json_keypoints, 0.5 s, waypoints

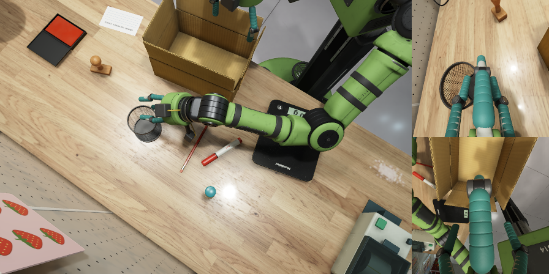R 410 53 280, 0 0 -100, 0 -100 0, 102. L 682 113 84, 66 -47 -59, -59 -81 -1, 43. Camera 633 440 897, -9 -23 -97, -95 32 1
{"right": {"points": [409.9, 52.4, 400.1, 410.0, 113.5, 280.2, 410.0, -8.4, 280.0]}, "left": {"points": [603.1, 169.8, 154.4, 663.5, 87.9, 83.4, 700.3, 138.7, 83.7]}}

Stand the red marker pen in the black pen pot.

{"right": {"points": [409.7, 52.3, 400.2, 409.8, 113.5, 280.3, 409.8, -8.5, 280.1]}, "left": {"points": [556.8, 208.6, 232.4, 611.2, 135.2, 148.5, 644.4, 188.3, 146.9]}}
